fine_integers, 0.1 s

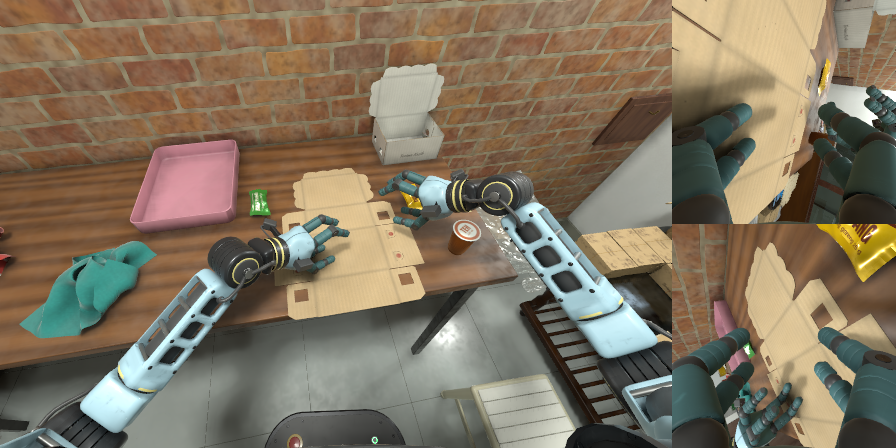R 551 -152 85, 50 63 -60, -37 -47 -80, 59, tips 19 -38 131, 19 38 131, -19 38 131, -19 -38 131. L 476 -6 43, 50 -70 -50, 29 -41 87, 58, tips 19 38 131, 19 -36 131, -19 -36 131, -19 38 131. Base. Head -2 52. Camera 128 -5 546, 62 -2 -78, -3 -100 0
55145,-15208,8504,-21140,7379,-3678,5942,1857,-3766,13111,1857,3796,13123,-1857,3796,13123,-1857,-3797,13122,47644,-596,4311,20162,6462,3719,5768,1857,3783,13103,1857,-3605,13093,-1857,-3613,13081,-1857,3752,13077,0,0,0,-341,9006

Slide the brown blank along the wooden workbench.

53719,-13659,8537,-20945,8044,-3995,5950,1858,-3788,13112,1857,3833,13124,-1857,3833,13124,-1857,-3834,13124,45502,2980,4064,20320,5837,3350,6948,1857,3803,13104,1857,-4800,13092,-1857,-4715,13081,-1857,3759,13105,-2,8,2,-343,9006
